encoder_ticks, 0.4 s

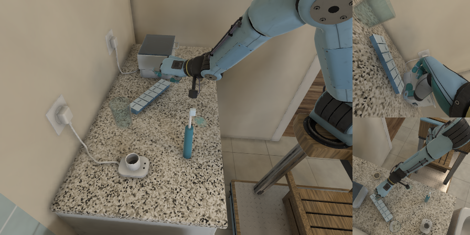R joints -30 36 -56 131 -6 -39 2, 797 -266 84, 31 -54 -78, 93 -2 38, 21, tips 16 21 107, 17 72 107, 6 43 74, -10 40 66, -22 39 59. Torso joints 560. Camera 697 429 563, 5 -70 -71, -100 -9 1
1701,2456,1416,3540,1985,1609,2071,21,16,21,107,17,72,107,6,43,74,-10,40,66,-22,39,59,560

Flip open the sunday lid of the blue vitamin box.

1735,2478,1436,3540,2018,1552,2107,22,16,21,106,16,72,107,6,43,74,-10,40,65,-22,39,59,560
